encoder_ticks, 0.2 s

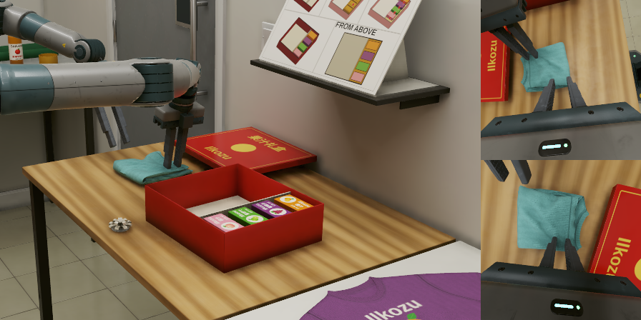R joints 89 13 -99 65 -78 75 -43, 710 -11 36, -7 17 -98, 100 7 -5, 21. L joints 96 42 -106 108 -81 50 -26, 606 100 84, 9 -48 -87, -100 -8 -6, 31. Torso joints 707. Base. Camera -193 -1679 714, 53 78 -33, 83 -55 2
3058,2190,916,2793,1160,2902,1558,21,3136,2530,847,3275,1126,2612,1755,31,707,0,0,2048

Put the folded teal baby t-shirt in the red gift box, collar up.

3050,2157,923,2699,1180,2933,1498,21,3134,2534,843,3289,1103,2599,1769,31,707,0,0,2048
